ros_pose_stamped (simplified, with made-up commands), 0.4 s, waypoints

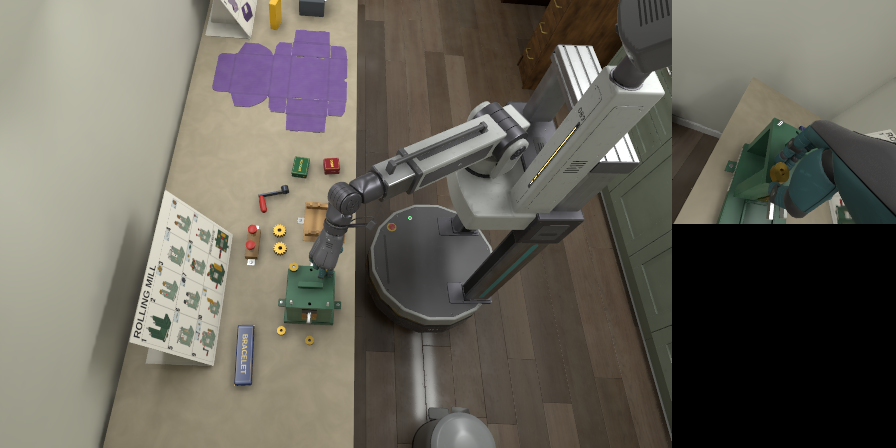R 552 379 179, 0 -2 -100, 39 92 -2, 23, tips 15 29 122, 24 66 123, 6 67 123, -8 32 78, -18 32 70. Base. Camera 623 869 1370, -7 -47 -88, -100 3 6
pose: {position: {x: 0.5522, y: 0.3795, z: 0.1795}, orientation: {x: 0.201, y: 0.980, z: -0.008, w: 0.001}}
gripper: {position: 0.0227}
thumb: {thumb_x: 0.0149, thumb_y: 0.0287, thumb_z: 0.1220}
index: {index_x: 0.0240, index_y: 0.0662, index_z: 0.1234}
middle: {middle_x: 0.0065, middle_y: 0.0666, middle_z: 0.1226}
ring: {ring_x: -0.0083, ring_y: 0.0316, ring_z: 0.0780}
little: {little_x: -0.0182, little_y: 0.0319, little_z: 0.0698}
base: {forward: 0.0000, left: 0.0000, turn_left: 0.000}

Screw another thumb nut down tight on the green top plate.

pose: {position: {x: 0.5532, y: 0.3793, z: 0.1795}, orientation: {x: 0.147, y: 0.989, z: -0.006, w: -0.001}}
gripper: {position: 0.0046}
thumb: {thumb_x: 0.0154, thumb_y: 0.0385, thumb_z: 0.1194}
index: {index_x: 0.0232, index_y: 0.0585, index_z: 0.1221}
middle: {middle_x: 0.0065, middle_y: 0.0619, middle_z: 0.1217}
ring: {ring_x: -0.0083, ring_y: 0.0307, ring_z: 0.0744}
little: {little_x: -0.0173, little_y: 0.0313, little_z: 0.0674}
